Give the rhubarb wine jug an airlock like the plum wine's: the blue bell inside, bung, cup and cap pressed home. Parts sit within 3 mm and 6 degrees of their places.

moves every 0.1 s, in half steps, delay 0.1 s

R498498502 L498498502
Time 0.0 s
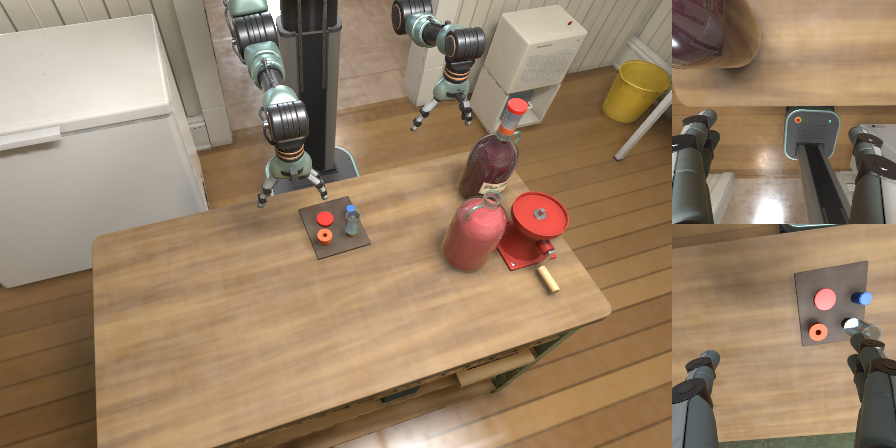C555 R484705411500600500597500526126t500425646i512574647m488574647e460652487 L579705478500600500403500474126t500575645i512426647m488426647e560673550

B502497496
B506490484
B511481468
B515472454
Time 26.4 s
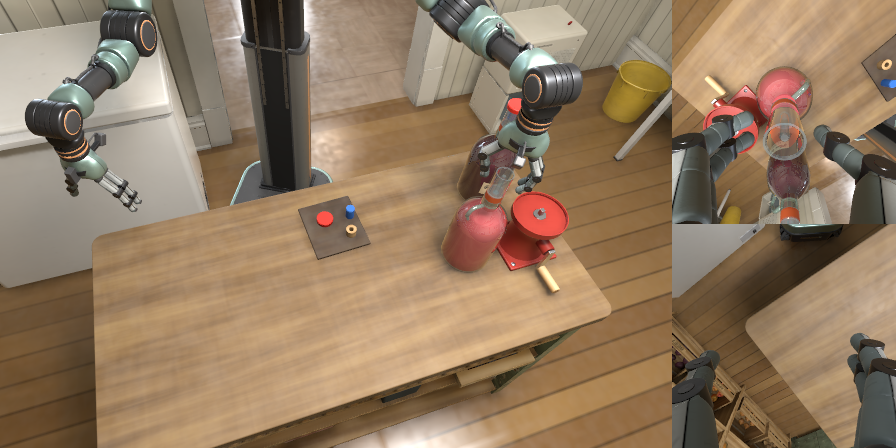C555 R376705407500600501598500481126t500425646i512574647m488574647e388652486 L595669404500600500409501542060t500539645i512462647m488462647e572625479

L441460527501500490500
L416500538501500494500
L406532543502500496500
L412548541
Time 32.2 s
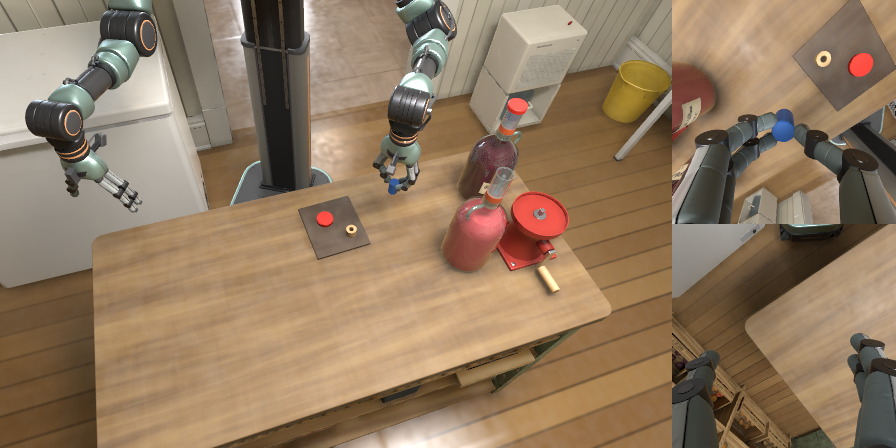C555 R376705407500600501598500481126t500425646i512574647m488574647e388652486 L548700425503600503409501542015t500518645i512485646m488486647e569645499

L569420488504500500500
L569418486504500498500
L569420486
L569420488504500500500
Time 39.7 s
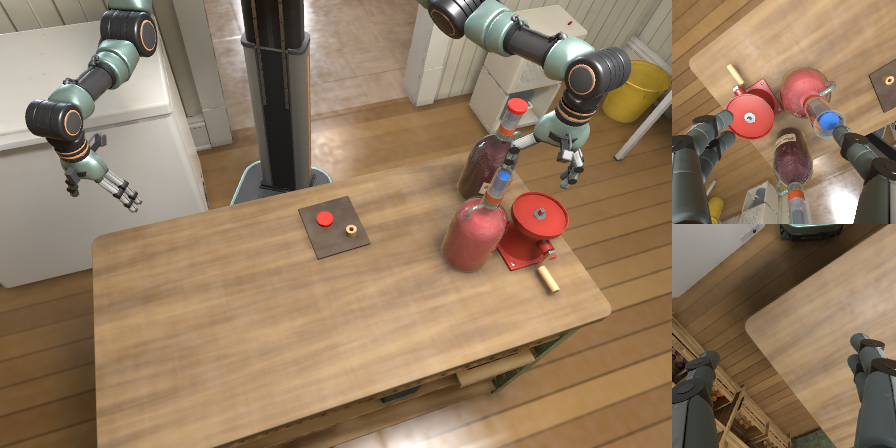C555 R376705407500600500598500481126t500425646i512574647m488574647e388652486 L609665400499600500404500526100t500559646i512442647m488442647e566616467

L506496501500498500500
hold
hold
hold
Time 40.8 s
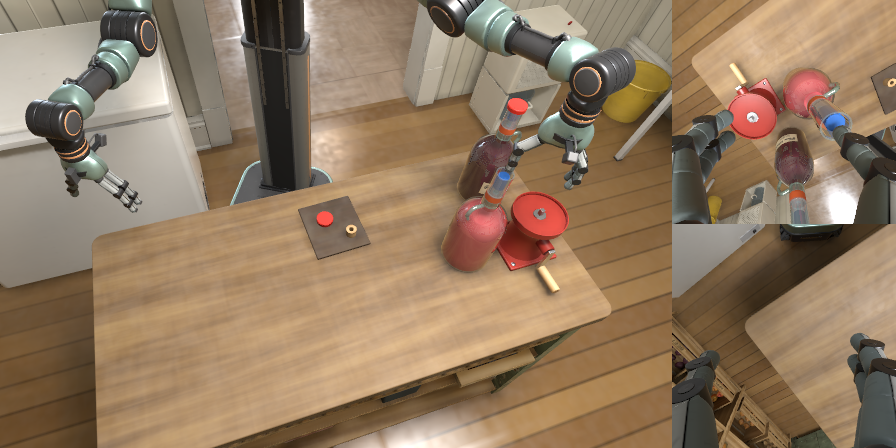C555 R376705407500600501598500481126t500425646i512574647m488574647e388652486 L610665400499600500403499526100t500559646i512442647m488442647e565615465

L498502504
L498508504
L496510504
L496510504
L496510504
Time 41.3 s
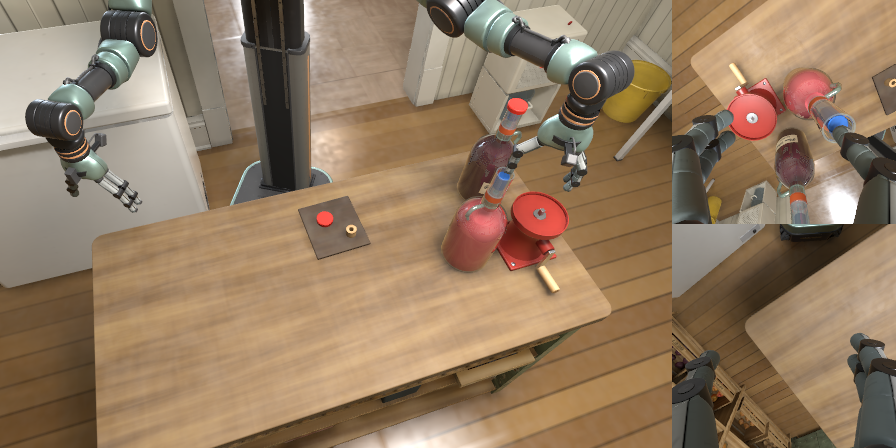C555 R376705407500600501598500481126t500425646i512574647m488574647e388652486 L611667399499600500403499526100t500559646i512442647m488442647e565615465

L496508504
hold
L496498504
hold
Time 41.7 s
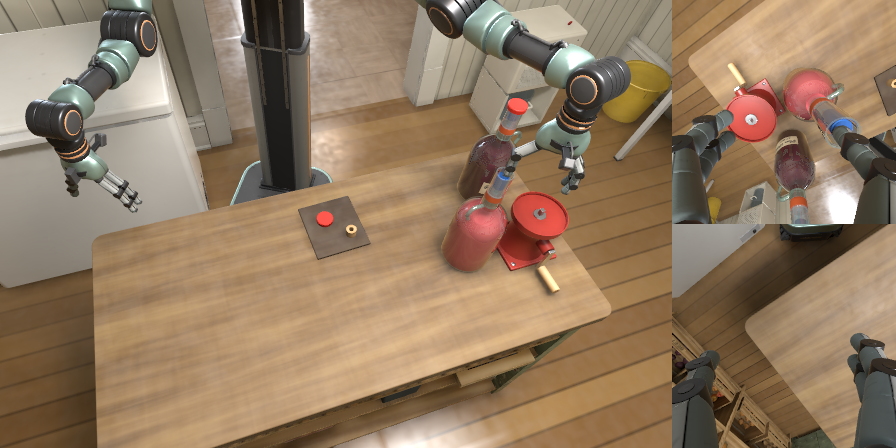C555 R376705407500600501598500481126t500425646i512574647m488574647e388652486 L611669399499600500403499526100t500559646i512442647m488442647e565615465

L496498504
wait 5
L496500504
hold
L499500506
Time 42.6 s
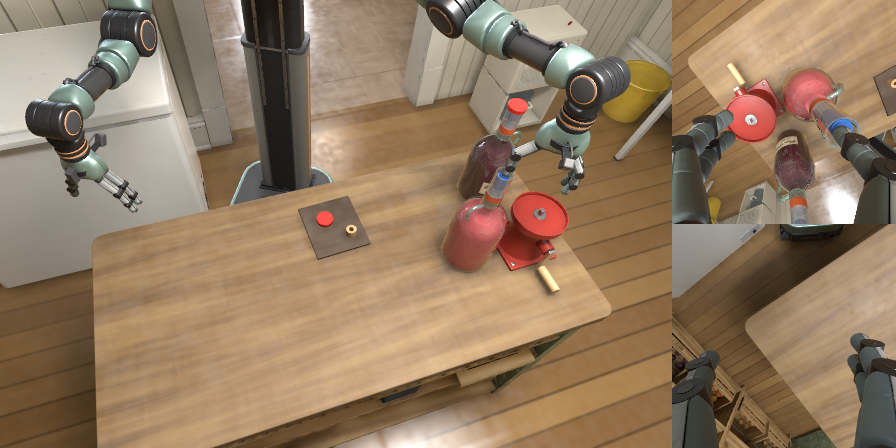C555 R376705407500600500598500481126t500425646i512574647m488574647e388652486 L610669400499600500403499526100t500559646i512442647m488442647e565615465

L499500508
Lt500501500
L501498506
L501496506
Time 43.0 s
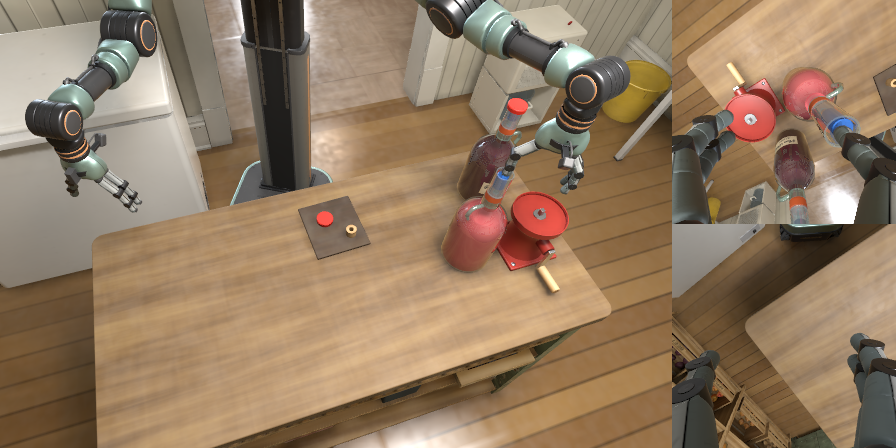C555 R376705407500600501598500481126t500425646i512574647m488574647e388652486 L611669400499600500403499526101t500560645i512442647m488442647e565616465

L499494506
L498486504
L498478504t500499500
L497476506
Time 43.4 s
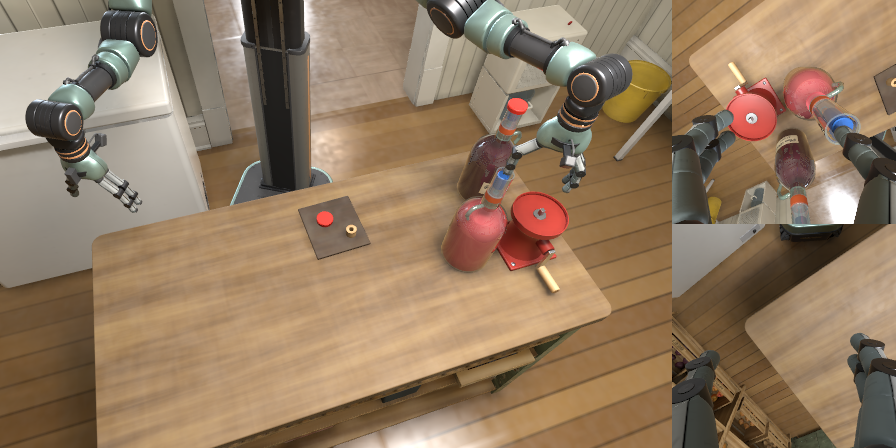C555 R376705407500600501598500481126t500425646i512574647m488574647e388652486 L611667400499600500403499526101t500560645i512442647m488442647e566615465

L497478506
L496484504
L496492504
hold
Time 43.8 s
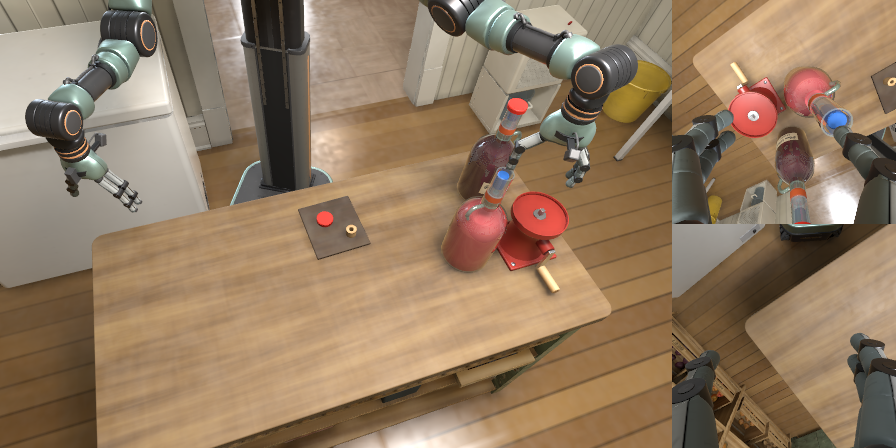C555 R376705407500600501598500481126t500425646i512574647m488574647e388652486 L611664400499600500403499526100t500560645i512442647m488442647e566615466

hold
L494504503
L494510503498500498500
L494512503
L496512504
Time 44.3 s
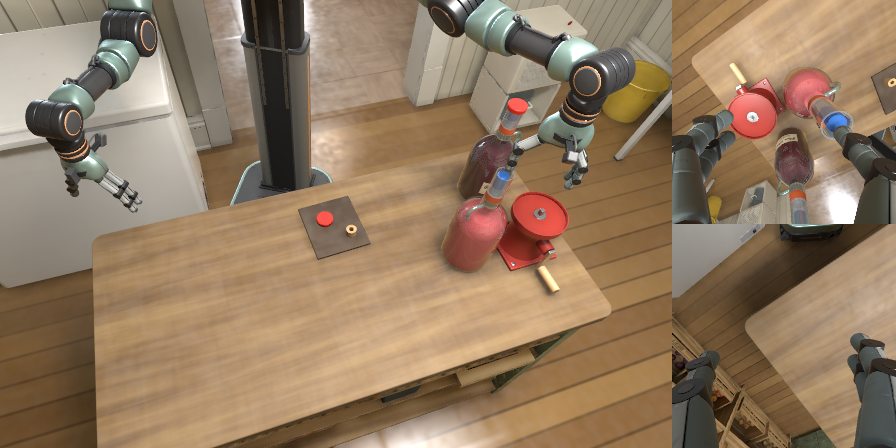C555 R376705407500600501598500481126t500425646i512574647m488574647e388652486 L610666400500600500403500526100t500560645i512442647m488442647e566616466

L496512502
L496512504
hold
hold
